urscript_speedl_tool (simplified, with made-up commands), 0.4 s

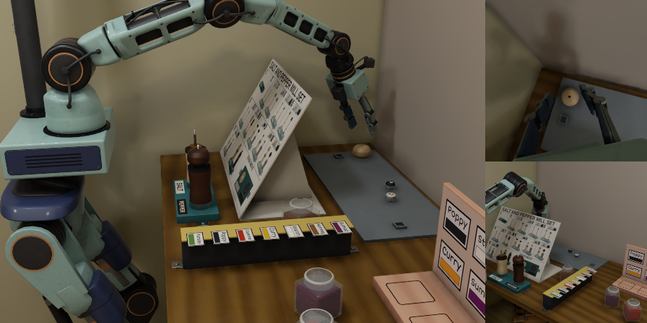R 337 493 1557, 38 88 30, 63 0 -78, 65. Base. Camera 599, 0 36 93, 100 1 0

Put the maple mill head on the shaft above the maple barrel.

speedl(in_tool([-0.021, 0.000, 0.046, 0.00, 0.00, 0.00]), a=5)
rq_move(135)
set_base([0.000, 0.000, 0.000])
